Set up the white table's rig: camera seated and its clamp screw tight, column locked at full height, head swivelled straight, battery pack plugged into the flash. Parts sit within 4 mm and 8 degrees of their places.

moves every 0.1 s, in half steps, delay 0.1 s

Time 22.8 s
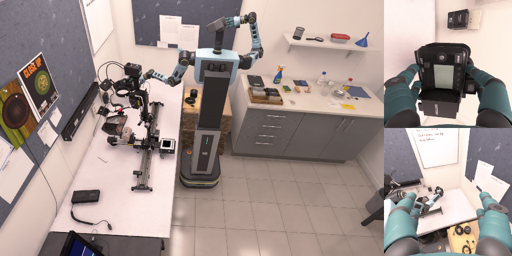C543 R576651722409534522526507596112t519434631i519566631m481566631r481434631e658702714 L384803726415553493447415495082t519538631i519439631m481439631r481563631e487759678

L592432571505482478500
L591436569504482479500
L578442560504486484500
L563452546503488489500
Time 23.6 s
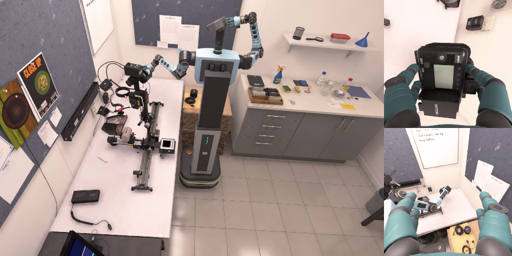C543 R576651722409534522526507596112t519434631i519566631m481566631r481434631e658701714 L404791743432571484431430483082t519538631i519439631m481439631r481563631e493752694

hold
hold
hold
hold
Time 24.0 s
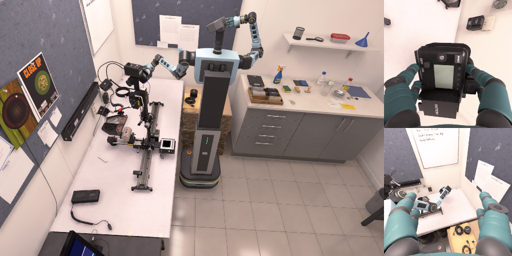C543 R576651722409534522526507596112t519434631i519566631m481566631r481434631e658702714 L405791743432571484431430483082t519538631i519439631m481439631r481563631e494752694

L505482501
L505468509499502505500
L502446520500504504500
L502422534500506504500e495466543
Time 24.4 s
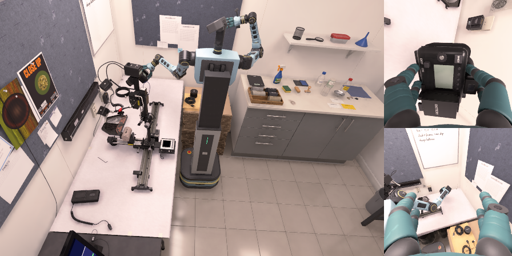C543 R576651722409534522526507596112t519434631i519566631m481566631r481434631e658702714 L404789744432571484431430483082t519538631i519439631m481439631r481563631e493751695

L500396547501506506500e498450559
L501368556500508504500e501434572
L502342557502510503500e502420578
L504314556502512503500e504402580
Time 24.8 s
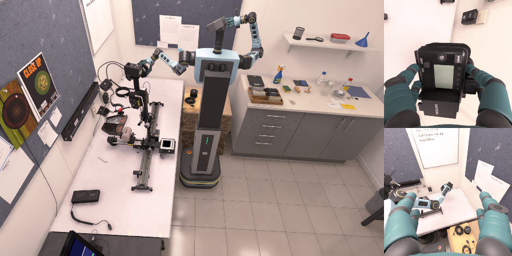C543 R576651722409534522526507596112t519434631i519566631m481566631r481434631e658702714 L403774752432572487429431486082t519538631i519439631m481439631r481563631e494742705

L505290551502514503500e505384579
L508268540502518503500e508366575
L513250525502522503500e511348565
L519236508502526503500
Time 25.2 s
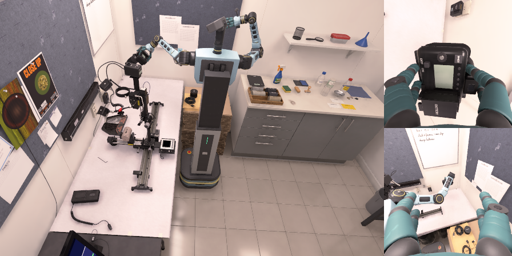C543 R576651723409534522526507596112t519434631i519566631m481566631r481434631e658701713 L403741762433574493426433492082t519538631i519439631m481439631r481563631e495721717

L522228487502528503500e516320535
Re495502503 L525228464504532502500e518310517
L528234441504534502500e520302495
L530246419504536502500e515312475
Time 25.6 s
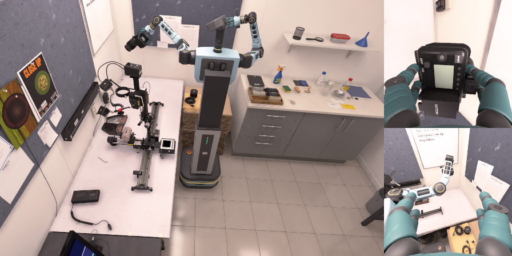C543 R576651722409534522526507596112t519434631i519566631m481566631r481434631e658702713 L405699760435576504424435505082t519538631i519439631m481439631r481563631e498690722

L532260402502538503500e512318451
L532276387502538503500t500465490i500575484r500427489e509328434
L533300377502538503500e505344420
L533322373502536503500e500362411
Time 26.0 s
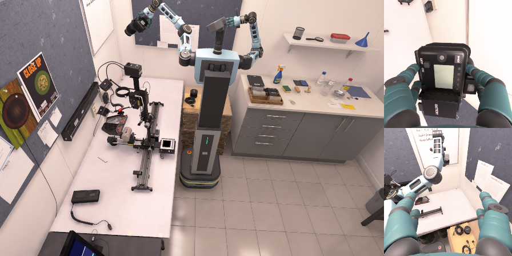C543 R576651722409534522526507596112t519434631i519566631m481566631r481434631e657702714 L409662745440578518425437522082t519538631i519439631m481439631r481563631e500661711

L532344371502534503500e496380404
L530366375502530503500e493400404
L529386382504528502500e491418407
L527404393505524504500e489434416
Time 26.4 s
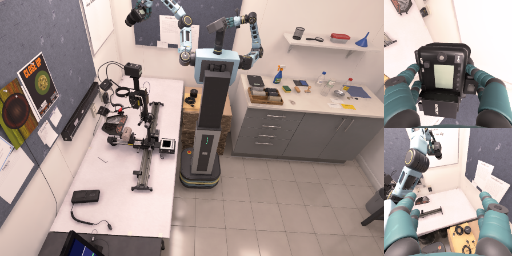C543 R576651722409534522526507596112t519434631i519566631m481566631r481434631e657702714 L413638725446579528429439536082t519538631i519439631m481439631r481563631e499643695

L526422407505522504500e491448426
L522438424503516505500e492462440
L520454444503512505500e492472456
L516468465e495482473
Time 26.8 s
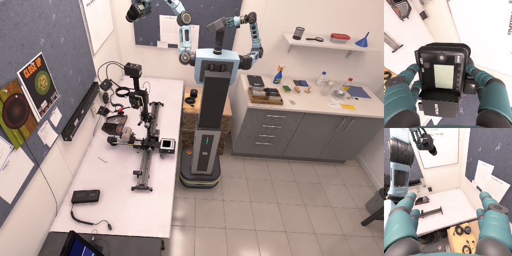C543 R576651722409534522526507596112t519434631i519566631m481566631r481434631e657702714 L415628710450580534434440544082t519538631i519439631m481439631r481563631e497637684

Le495492484
L509486492505502504500
hold
L510488494
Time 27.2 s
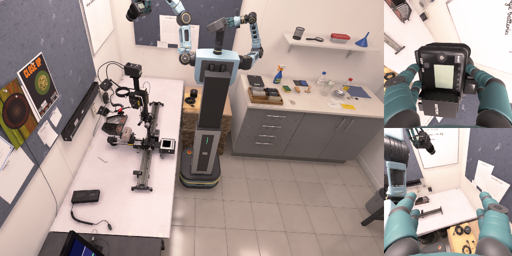C543 R576651722409534522526507596112t519434631i519566631m481566631r481434631e657702714 L416626707451580535435440546082t519538631i519439631m481439632r481563631e497636682

hold
hold
B497499505
B491497519
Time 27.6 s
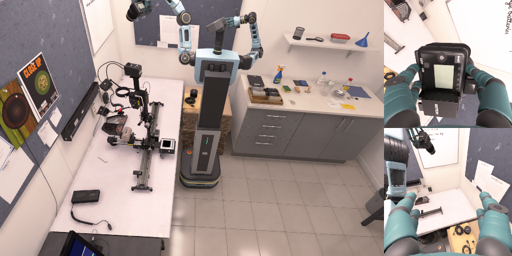C543 R576651722409534522526507596112t519434631i519566631m481566631r481434631e657702714 L416626707451580536435440546082t519538631i519439631m481439632r481563631e497636682

B482495537
B474492552
B469490562
L508486474 B467489567
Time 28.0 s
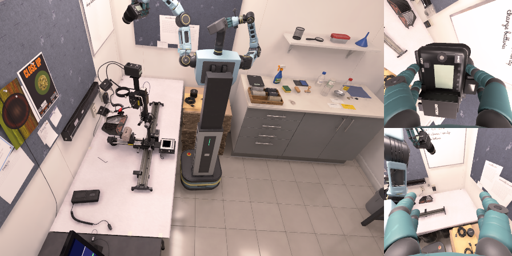C543 R569651717407534512515507599112t519434631i519566631m481566631r481434631e649701717 L411626684447580529430440539082t519538631i519439631m481439632r481563631e495636662

B468490566
B472491558
L514490517503500503500 B478493545
B486495528
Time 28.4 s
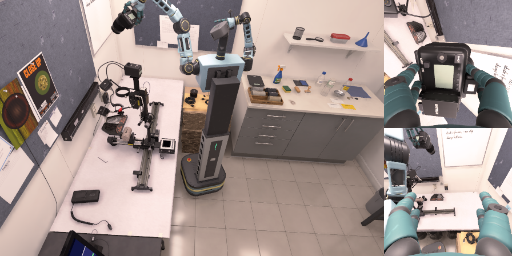C543 R560650700406534495497506600112t519434631i519566631m481566631r481434631e639702718 L410626638443579520424439524082t519538631i519439631m481439632r481563631e496636639

L508490517 B494499513
B496503513
B491508527
B483512546
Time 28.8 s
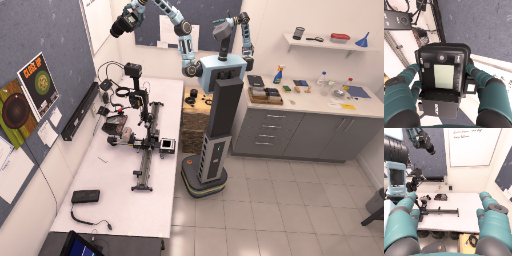C543 R557651700407534489491507599112t519434631i519566631m481566631r481434631e633702719 L411626631442580516423440521082t519538631i519439631m481439631r481563631e494636631

B477515560
B474516566
Lr500428489 B475516566
B477515560
